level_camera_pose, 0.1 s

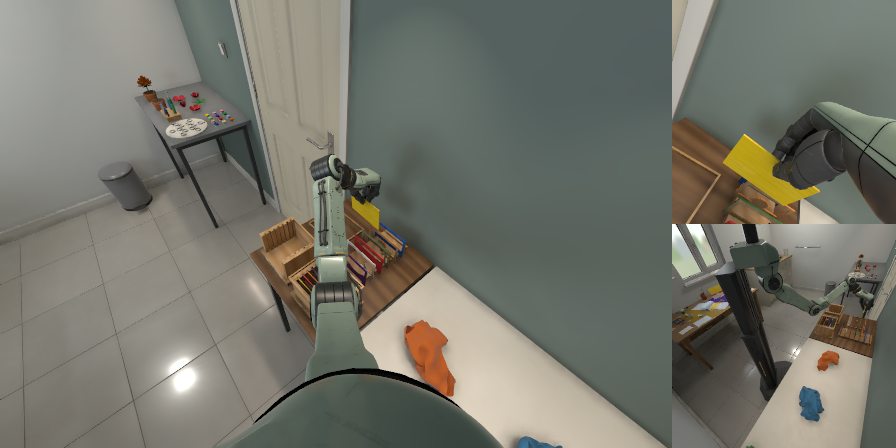R 99 624 694, 18 98 9, 76 -20 62, 0, tips 20 48 149, 31 66 150, 8 64 150, -13 51 67. Base. Head 17 47. Camera 889, 0 74 68, 100 0 0
R525656423518598509576480562000t500500500i500500500m500500500r500500500 B500500500 E500500

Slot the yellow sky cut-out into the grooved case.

R506655422516599505576485563000t502512496i499495498m499494497
